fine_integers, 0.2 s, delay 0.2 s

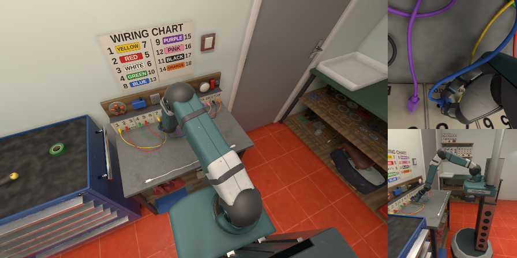R 712 126 49, 97 -18 -17, -4 55 -83, 0, tips 11 37 124, 22 55 126, 7 45 62. Base. Camera 9 150 828, 57 -19 -80, -32 -95 0
71239,12620,4893,-7303,16745,-8650,0,1073,3745,12374,2210,5533,12610,653,4535,6170,0,0,0

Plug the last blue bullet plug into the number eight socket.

69707,12416,5078,-7306,16740,-8644,47,1755,5574,11698,1951,3631,11770,634,4565,6214,1,0,1
